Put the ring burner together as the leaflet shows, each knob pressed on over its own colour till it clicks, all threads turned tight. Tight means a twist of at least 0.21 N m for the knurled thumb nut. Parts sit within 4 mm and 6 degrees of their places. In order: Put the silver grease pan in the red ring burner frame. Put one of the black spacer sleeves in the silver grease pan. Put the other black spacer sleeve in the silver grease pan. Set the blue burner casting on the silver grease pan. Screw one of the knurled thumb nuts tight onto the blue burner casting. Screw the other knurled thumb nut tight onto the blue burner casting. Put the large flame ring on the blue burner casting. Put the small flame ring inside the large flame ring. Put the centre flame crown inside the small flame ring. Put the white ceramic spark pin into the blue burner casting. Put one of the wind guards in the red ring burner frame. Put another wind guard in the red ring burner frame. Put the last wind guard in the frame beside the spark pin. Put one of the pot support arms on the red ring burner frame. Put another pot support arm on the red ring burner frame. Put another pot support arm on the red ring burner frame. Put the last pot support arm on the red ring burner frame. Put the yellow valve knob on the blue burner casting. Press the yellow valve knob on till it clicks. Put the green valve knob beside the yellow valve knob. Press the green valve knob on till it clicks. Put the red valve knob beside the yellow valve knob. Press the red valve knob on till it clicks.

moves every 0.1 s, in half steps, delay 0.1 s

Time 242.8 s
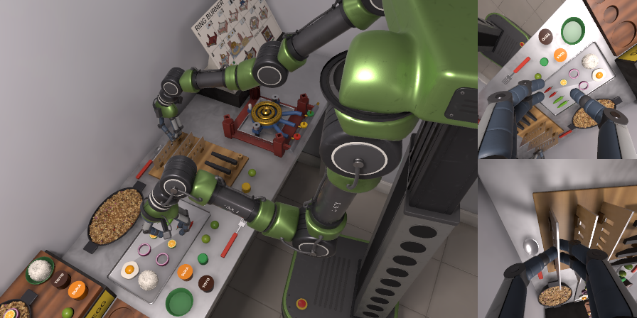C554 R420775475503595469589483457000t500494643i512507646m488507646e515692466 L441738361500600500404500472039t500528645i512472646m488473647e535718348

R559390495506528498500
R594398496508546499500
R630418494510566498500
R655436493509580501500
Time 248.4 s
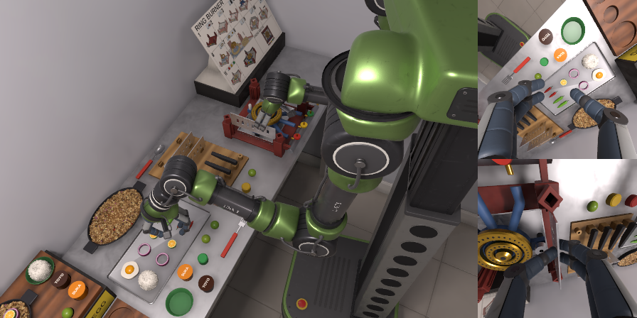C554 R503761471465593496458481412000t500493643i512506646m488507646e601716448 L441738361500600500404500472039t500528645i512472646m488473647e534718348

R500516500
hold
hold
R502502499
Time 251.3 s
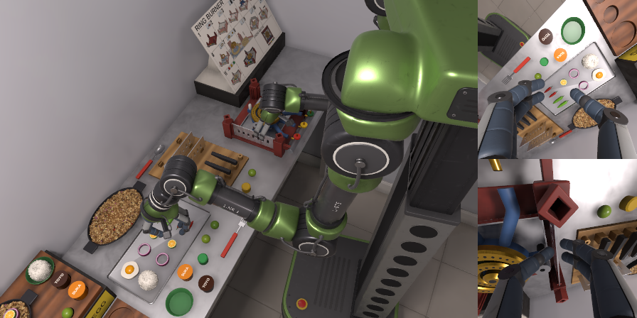C554 R502772471466594496458481411013t500484644i512514646m488515646e599716449 L441738361500600500404500472039t500528645i512472646m488473647e534718348

R384450496518430482500
R358474496519414477500
R344486495518406475500
R340490494516402476500
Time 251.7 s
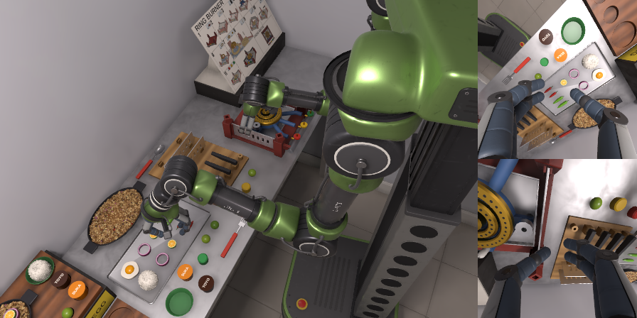C554 R483762471479598494494492400020t500481645i512518646m488518646e576719451 L441738361500600500404500472039t500528645i512472646m488473647e534718348

R342490494512402478500
R342492496509400479500
R342492496504400479500
R341496496500400478500
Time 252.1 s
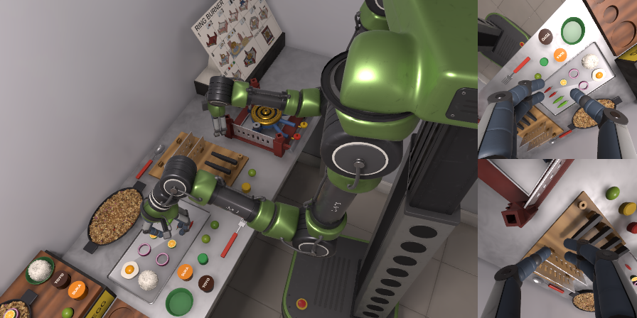C554 R461762469494600493539496408020t500481645i512518646m488518646e557716452 L441738361500600500404500472039t500528645i512472646m488473647e535718348

R345502497496404480500
R372528499493420483500
R405552500494440490500
R445558499494464496500
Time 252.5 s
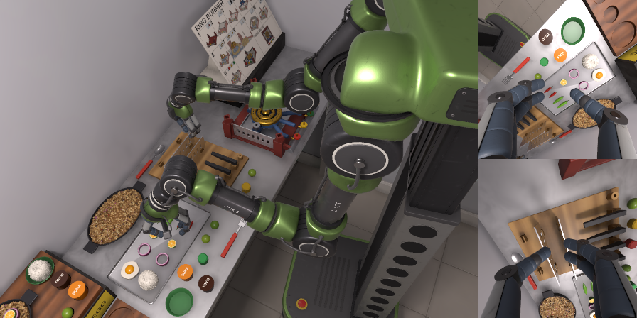C554 R435764469512599493582486444020t500481645i512518646m488518646e527703455 L441738361500600500404500472039t500528645i512472646m488473647e535718348

R476548499
R496530500498494501500
hold
hold
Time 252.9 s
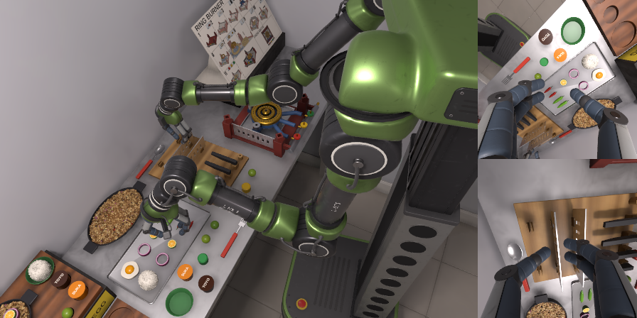C554 R430771469514599493587484454020t500481645i512518646m488518646e523700456 L441738361500600500404500472039t500528645i512472646m488473647e535718348

hold
hold
R502498499
hold
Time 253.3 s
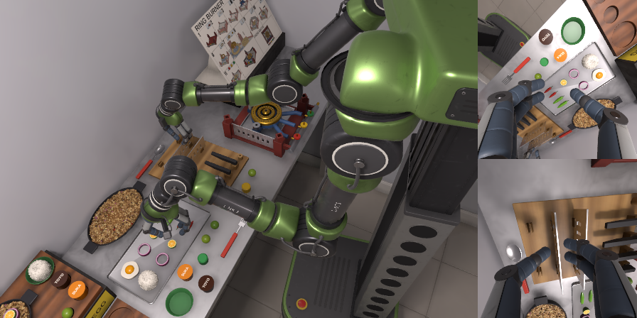C554 R430771469514599493587484454020t500481645i512518646m488518646e523700456 L441738361500600500404500472039t500528645i512472646m488473647e535718348

hold
hold
R507506501499500498500
R512514504
R512520504497500499500
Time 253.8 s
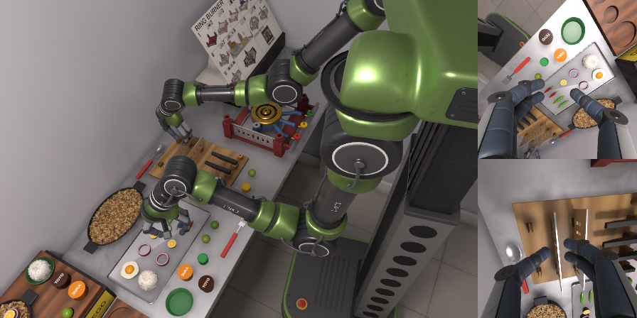C554 R430772469515599493587484454020t500481645i512518646m488518646e523700456 L441738361500600500404500472039t500528645i512472646m488473647e535718348

R510518503
R504512500
hold
R502502499
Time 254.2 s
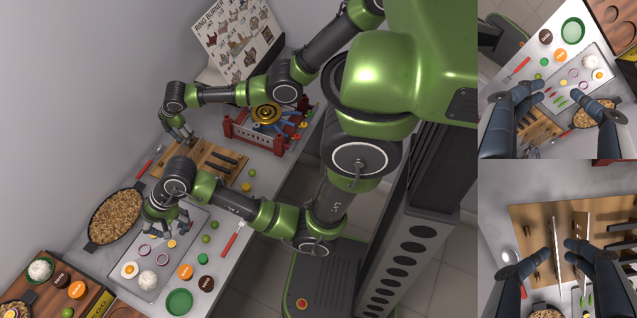C554 R431775469515599492587483454020t500481645i512518646m488518646e523700456 L441738361500600500404500472039t500528645i512472646m488473647e535718348

hold
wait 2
R503500501t500504500i500496500m500496500
R503504501501502497500
R503506501i500496500m500496500
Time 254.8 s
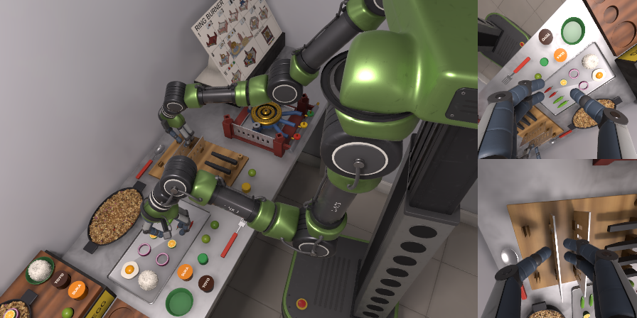C554 R431775469515599492587483454015t500484645i512516646m488515646e523700457 L441738361500600500404500472039t500528645i512472646m488473647e535718348

R502508499t500504500i500496500m500496500
R502506499500500500500t500504500i500496500m500496500
Ri500496500m500496500
Rt500504500i500496500m500495500
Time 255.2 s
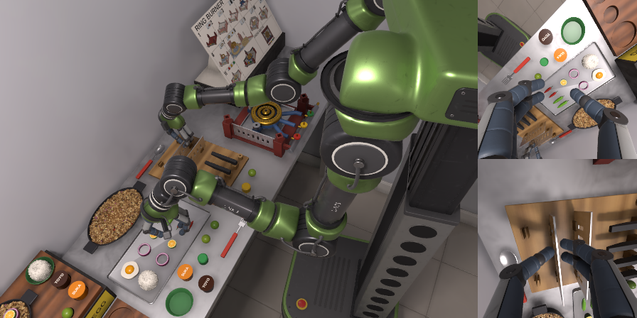C554 R431776469516598492586482453007t500487645i512512646m488512646e522699456 L441738361500600500404500472039t500528645i512472646m488473647e535718348

R503498501t500504500i500496500m500495500
Rt500504500i500496500m500495500
Rt500502500i500496500m500498500
Rt500501500i500499500
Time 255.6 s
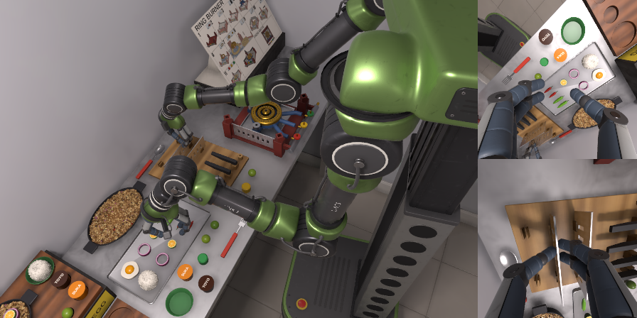C554 R431776469516598492587482453001t500490646i512508647m488508647e522699457 L441738361500600500404500472039t500528645i512472646m488473647e535718348

R502496499t500515493i500489495m500488495
R503482501t500528482i500479488m500477487
R507462501500502500500t500536472i500471481m500470480
R521430515501510502500t500534474m500470481
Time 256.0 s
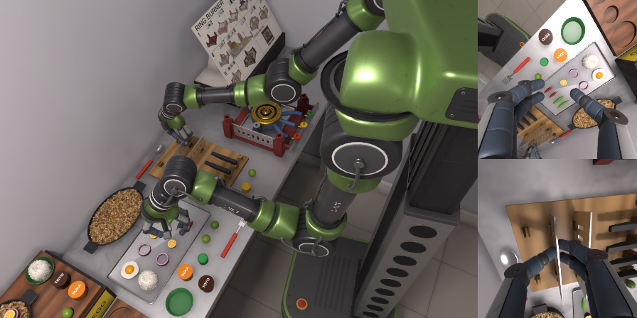C554 R431774469516598492586482453000t500493644i512507646m488507646e522700456 L441738361500600500404500472039t500528645i512472646m488473647e535718348

R542406533503520503500i500471482
R574410560504536505500t500532476
R604428585504552505500
R627448599502564506500
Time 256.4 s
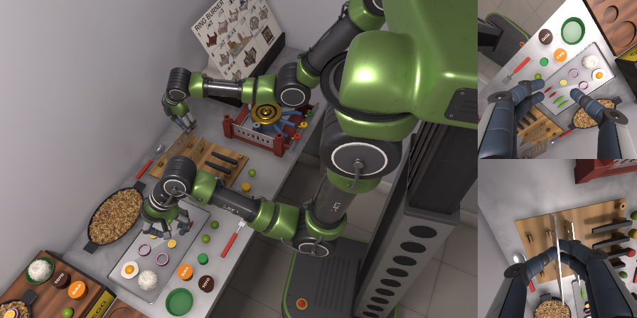C554 R440761477512599492578485439000t500494643i512507646m488507646e533706458 L441738361500600500404500472039t500528645i512472646m488473647e535718348

R637458606503568507500
R644464603502570506500
R648466597502572506500
R655466588500574504500
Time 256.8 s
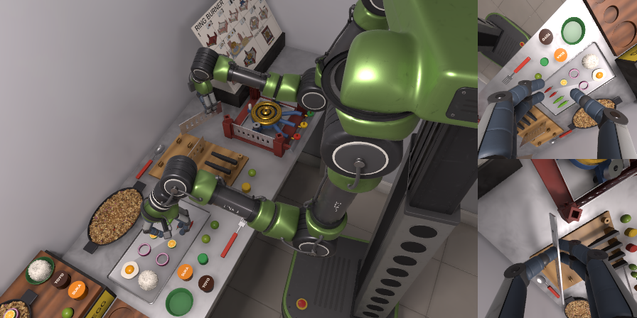C554 R458756491505599490555489417000t500494643i512507646m488507646e545712459 L441738361500600500404500472039t500528645i512472646m488473647e535718348

R660466579500574504500
R663466571498572505500
R667468563495572504500m500469480
R669468558495572504500
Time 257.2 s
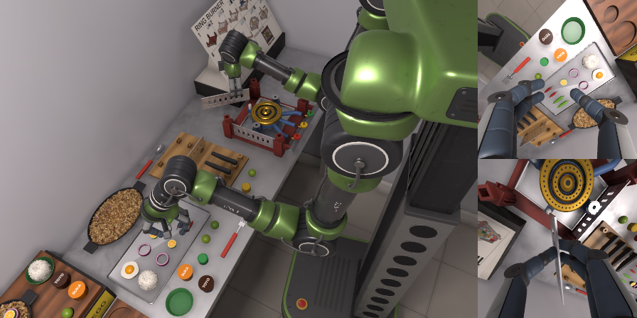C554 R486750505496599488514489402000t500494643i512507646m488507646e565717458 L441738361500600500404500472039t500528645i512472646m488473647e535718348

R670468556493572503500
R670468556493572503500
R667474553491570504500
R648502545493560503500
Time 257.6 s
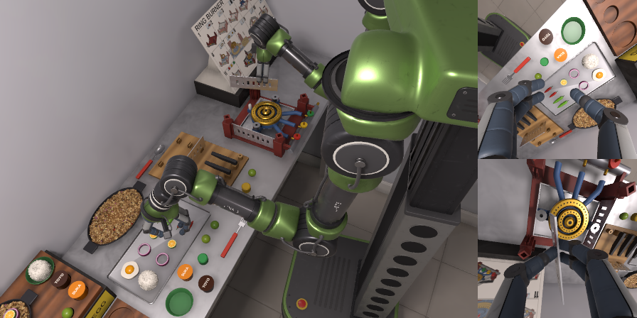C554 R512745515488598487476484404000t500494643i512507646m488506646e576719453 L441738361500600500404500472039t500528645i512472646m488473647e535718348

R621532537492550501500
R579546524496532500500
R542542513497518499500
R518526506
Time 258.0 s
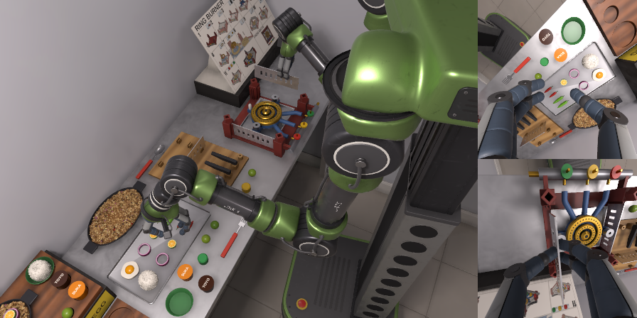C554 R527750519485598486456481412000t500494643i512507646m488506646e580719449 L441738361500600500404500472039t500528645i512472646m488473647e534718348

R507514501
hold
hold
hold
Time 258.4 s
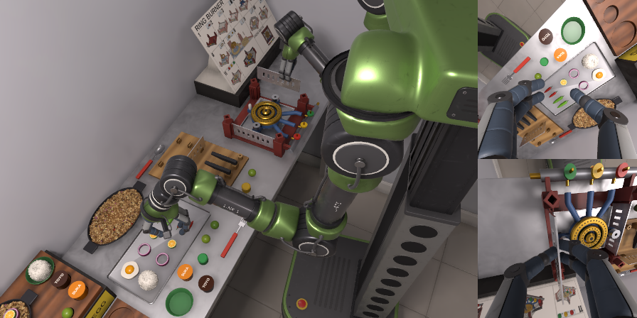C554 R528752520485598486455481413000t500494643i512507646m488506646e581719448 L441738361500600500404500472039t500528645i512472646m488473647e534718348

Rt500532477
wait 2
R501504497501500502500
R502512495
R504518494
R506518493502500504500
